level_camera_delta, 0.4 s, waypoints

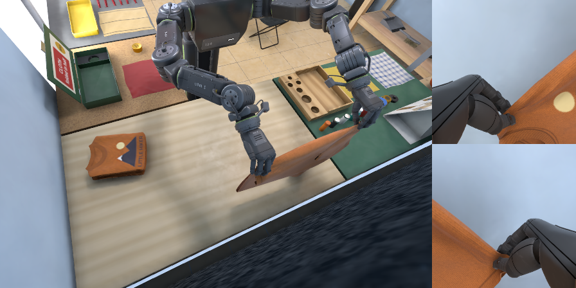R 170 497 198, 20 88 -44, 36 -48 -80, 0, tips 13 30 105, 18 41 105, 4 42 106, -10 39 103, -23 40 92. L 502 498 360, 19 88 -43, -37 47 80, 1, tips 13 -29 104, 18 -43 106, 7 -43 106, -10 -38 103, -23 -40 92. Base. Camera 819, 7 88 48, 100 -8 0

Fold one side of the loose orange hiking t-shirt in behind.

R490522525500500500501t505534481i496480489m500489494r500500500l500501500 L483521538500500500499t504466482i497520490m497511494r500500500l500499500 B500500500
